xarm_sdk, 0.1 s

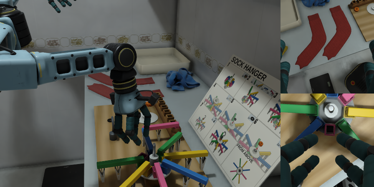R 287 -528 932, 12 -16 -98, -91 -42 -4, 24, tips 18 -20 131, 19 21 131, -19 20 131, -19 -20 131. L 386 182 1204, 55 -41 -73, -67 -73 -9, 112, tips 19 66 131, 19 -66 131, -19 -66 131, -19 66 131. Base. Camera -55 -1053 1339, 51 75 -41, 83 -56 0
right.set_servo_cartesian([286.8, -527.5, 932.2, -177.5, -10.9, -65.9])
right.set_gripper_position(185)
right.move_thumb(18.2, -20.0, 130.7)
right.move_index(18.6, 20.5, 131.3)
right.move_middle(-18.6, 20.2, 131.1)
right.move_ring(-18.6, -20.2, 130.9)
left.set_servo_cartesian([386.1, 182.3, 1204.1, -172.7, -42.3, -47.4])
left.set_gripper_position(850)
left.move_thumb(18.6, 66.1, 131.0)
left.move_index(18.6, -66.2, 131.0)
left.move_middle(-18.6, -66.2, 131.0)
left.move_ring(-18.6, 66.1, 131.0)
base.move(0.0, 0.0, 0.0)

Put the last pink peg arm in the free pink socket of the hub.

right.set_servo_cartesian([321.7, -510.0, 932.8, -166.9, -11.2, -97.5])
right.set_gripper_position(187)
right.move_thumb(18.2, -19.8, 130.7)
right.move_index(18.6, 20.4, 131.3)
right.move_middle(-18.6, 20.1, 131.1)
right.move_ring(-18.6, -19.9, 131.1)
left.set_servo_cartesian([386.1, 182.3, 1204.2, -172.7, -42.4, -47.4])
